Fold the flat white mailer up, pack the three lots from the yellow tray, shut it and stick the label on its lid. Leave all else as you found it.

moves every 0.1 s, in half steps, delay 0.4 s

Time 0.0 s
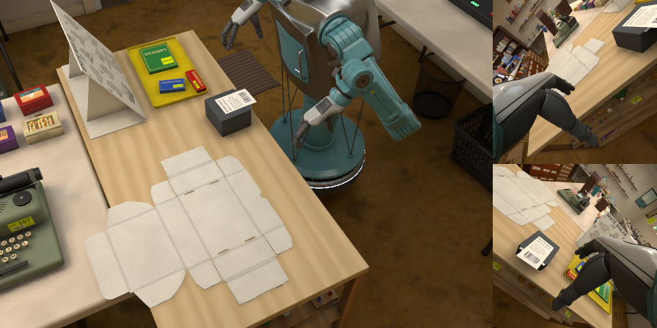C549 R497727576500600500412500453096t515488623i521606624m504606625e466683638 L548753497500600500588500547096t515512623i521394624m504394625e616758516

hold
B500502500
B501507500
B502515500
B504523500
B505529499
B505536499
B506542500
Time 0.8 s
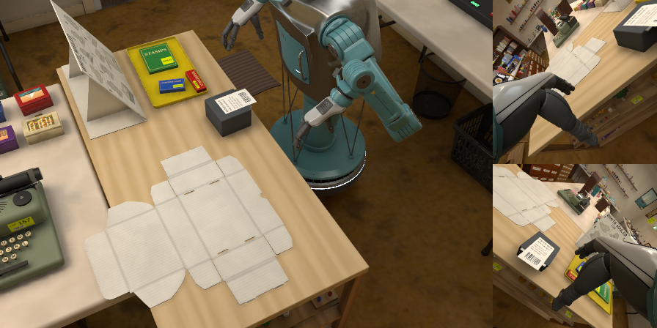C549 R498727574500600500412500453096t515488623i521606624m504606625e466683637 L548753495500600500588500547096t515512623i521394624m504394625e616758515

B507547500
B508552499
B508557499
B509561499
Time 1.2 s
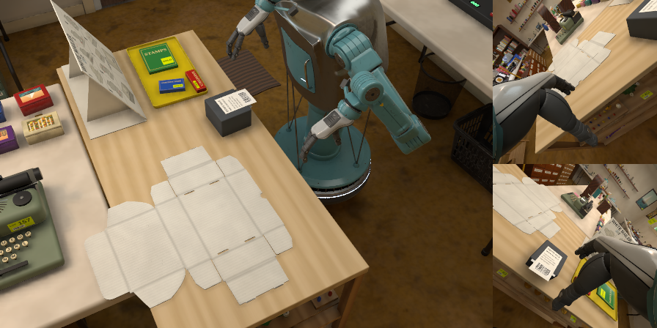C549 R502727561500600500412500453096t515488623i521606624m504606625e471683625 L553753482500600500588500547096t515512623i521394624m504394625e620758503

B510564499
B510566499
B510568499
B510569499
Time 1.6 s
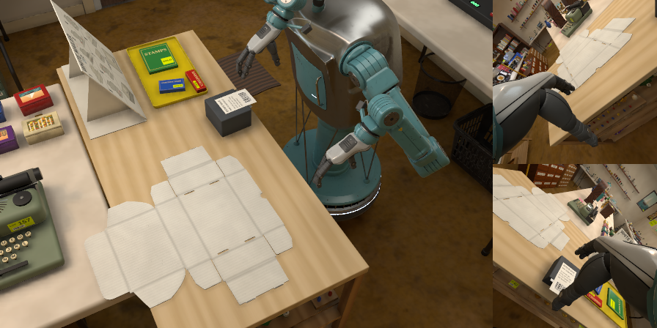C549 R511727538500600500412500453096t515488623i521606624m504606625e478683603 L561753459500600500588500547096t515512623i521394624m504394625e628758481

B510568499
B510567499
B510566499
B509564500
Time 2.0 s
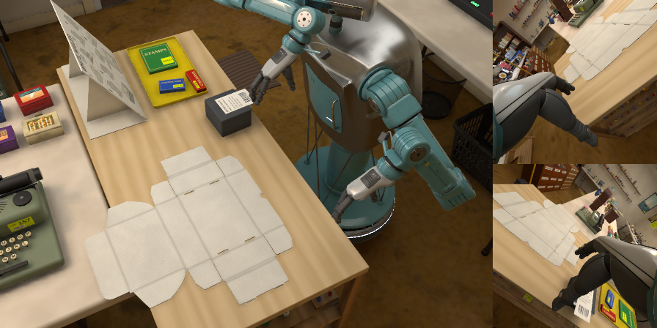C549 R520727509500600500412500453096t515488623i521606624m504606625e488683575 L571753430500600500589500547096t515512623i521394624m504394625e638758453

B509561500
B509558499
B508553499
B507548499
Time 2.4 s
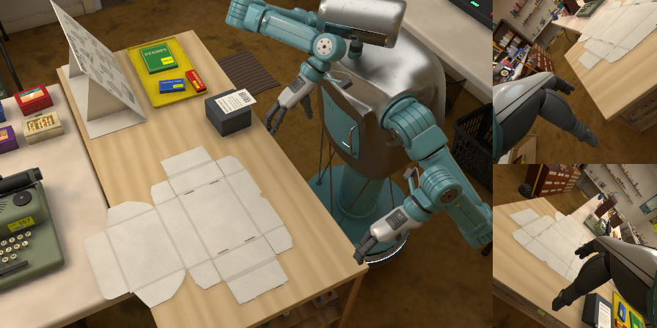C549 R530727481500600500411500454096t515488623i521606624m504606625e499683546 L580753401500600500589500546096t515512623i521394624m504394625e647758424

B506542499
B505536500
B504530500
B504523500
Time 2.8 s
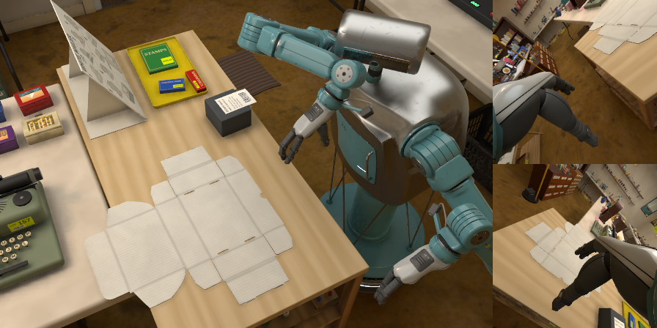C549 R539727457500600500411500454096t515488623i521606624m504606625e507683522 L588753377500600500589500546096t515512623i521394624m504394625e656758399

B503515500
B501508500
hold
hold
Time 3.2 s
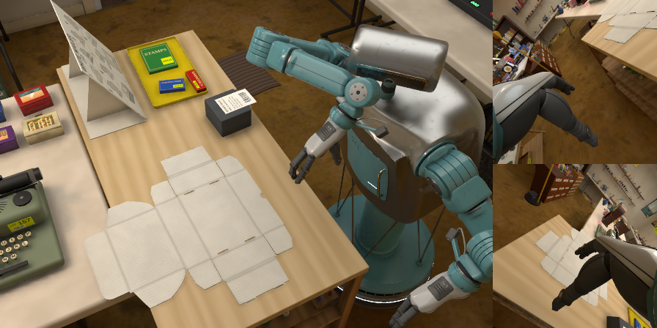C549 R544727442500600500411500454096t515488623i521606624m504606625e513683506 L594753363500600500589500546096t515512623i521394624m504394625e661758383

hold
hold
hold
R500498500 L500498500
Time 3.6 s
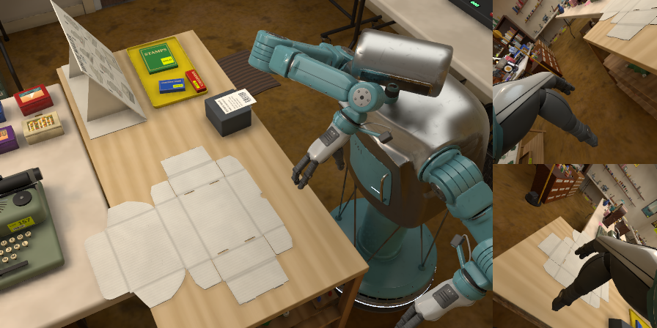C549 R545727439500600500411500454096t515488623i521606624m504606625e514683502 L595753360500600500589500546096t515512623i521394624m504394625e663758378

R502488502e505490503 L500488500e500490500
R502474502e509476507 L502474502e502478500
R504462501e512464510 L504464501e504464501
R502456502498500502500e514458512 L502454500498500502500e506454501
R500446500e514452514 L500446500e505446495
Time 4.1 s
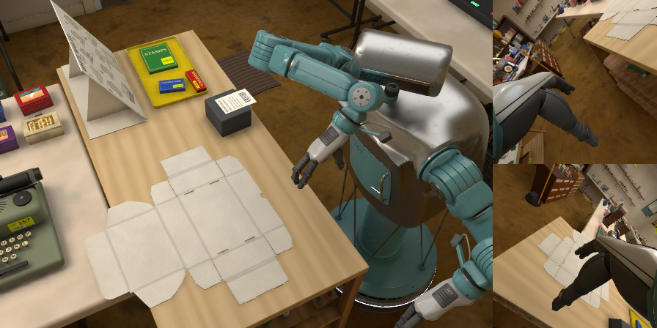C549 R545726439500600500411500454096t515488623i521606624m504606625e514683502 L594753360500600500589500546096t515512623i521394624m504394625e663758378

R500448500500500500500e514456514 L500448502e503448493
R500456500e512460510 L500454500e503452495
R500462500e512462510 L500462500e506456501
R500460500e512460510 L500462500e506456501
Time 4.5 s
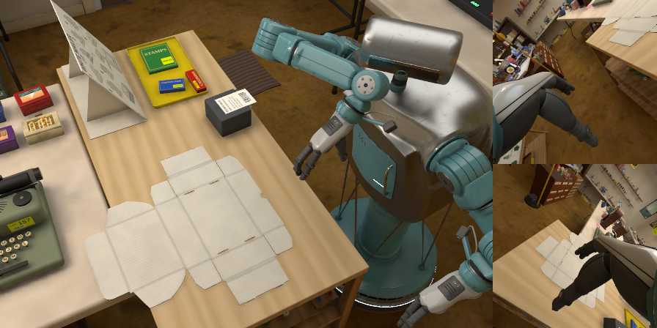C549 R545719440499600500411499454096t515488623i521606624m504606625e517676504 L595745360499600500589501546096t515512623i521394624m504394625e663751378

R500458500e512460510 L500460500e506454499
R500462500e509462509 L500460500e506456499
R500466500e509464509 L500464500e506458501
R500464500e509462509 L500462500e504458501
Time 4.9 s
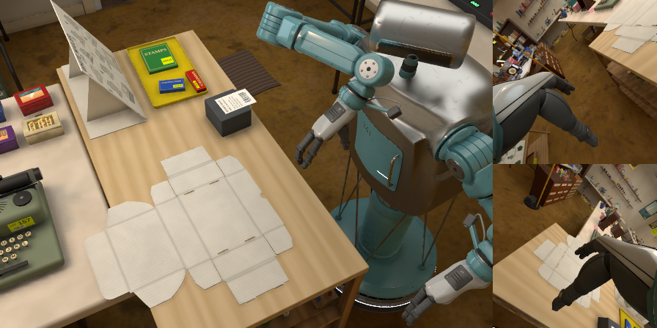C549 R545707440499600500411499454096t515488623i521606624m504606625e520667506 L595734360499600500589501546096t515512623i521394624m504394625e665740377

R500460500e509462509 L500462500e504456501
R498462500e509462509 L500462500500500500500e506456501
R498464498e509462509 L498464500e504456501
R498462498e509462509 L498462500e504456501
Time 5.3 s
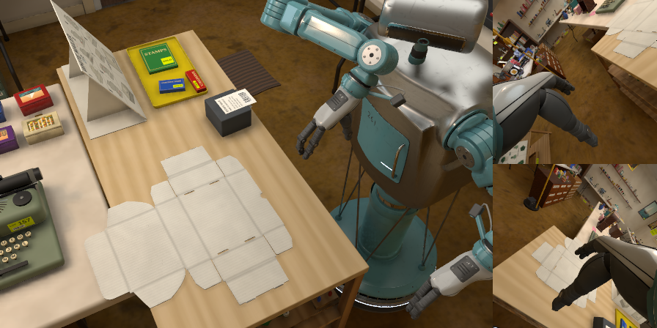C549 R545699440499600500411499454096t515488623i521606624m504606625e522658508 L595725360499600500589501546096t515512623i521394624m504394625e666730377

R498460498e509460509 L500460498e504454499
R498466500e507464507 L500466498e502460502
R498476500e505470505 L498476498e503466506
R498488498500500498500e502482502 L498488500502500498500e501480504
